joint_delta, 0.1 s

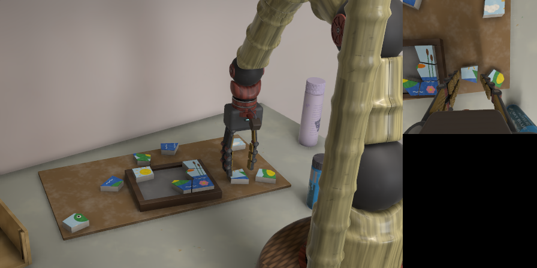R joints 27 17 50 76 0 36 -4, 548 -259 62, 1 -1 -100, -38 -93 1, 55. Torso joints 360. Camera -343 728 851, 64 -61 -47, -67 -74 4

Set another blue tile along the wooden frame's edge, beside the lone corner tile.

R500511500494500498500500
